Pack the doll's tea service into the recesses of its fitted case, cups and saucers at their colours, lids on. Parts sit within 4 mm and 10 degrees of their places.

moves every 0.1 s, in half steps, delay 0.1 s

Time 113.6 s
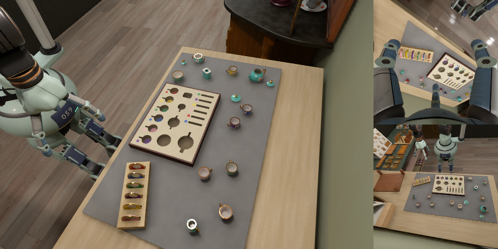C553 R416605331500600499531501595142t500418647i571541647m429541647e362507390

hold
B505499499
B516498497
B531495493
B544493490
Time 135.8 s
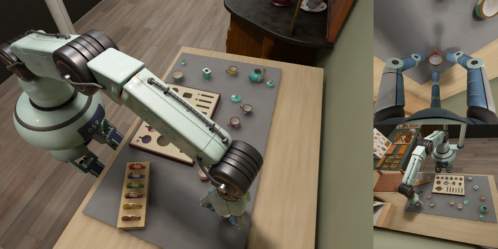C553 R513654291499600501600501496048t500468647i528516646m472516647e445568340

hold
hold
hold
hold
hold
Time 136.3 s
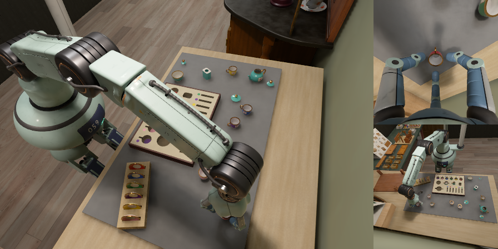C553 R513655291499600500600501497048t500468647i528516646m472516647e445569340

R502506498500498498500
R502514498
R500518498
R500514500500498500500t500505500i497498500m505498500
R500512500
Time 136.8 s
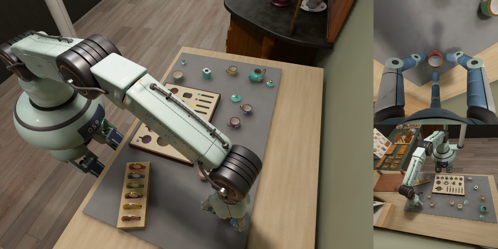C553 R513657291500600500600500498048t500468647i528516646m472516647e445570339

R500508500t500505500i497498500m505498500
R502504500t500505500i497498500m505497500
Rt500505500i497498500m504497500
Rt500505500i497498501m504497500
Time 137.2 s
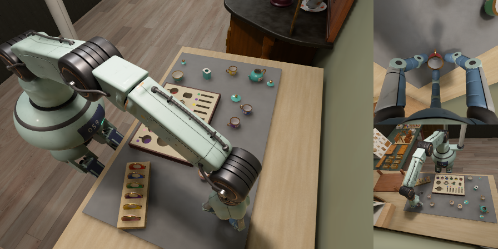C553 R513659291500600500600500499037t500474647i524514646m478513647e446571339

Rt500501500i497498501m502498500
Rt500503499i497498499m504498498
Rt500506497i493496496m509495496
R498500500t500510496i489494494m513493494
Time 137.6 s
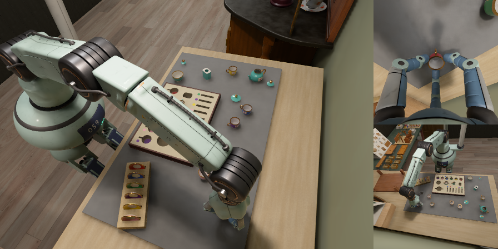C553 R513659291500600500600500499033t500476647i522513647m480512647e446571339

R497490506t500510496i488494495m512492494
R495476516500498500500i489494495
R488458539500494500500
R478446562500490500500m512493494
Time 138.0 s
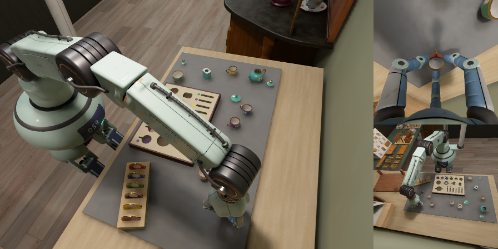C553 R513657292500600500600500499030t500478646i521512646m481511646e445568340

R470442588500486500500
R467448603500484500500
R464460611502482500500
R464476613502482502500
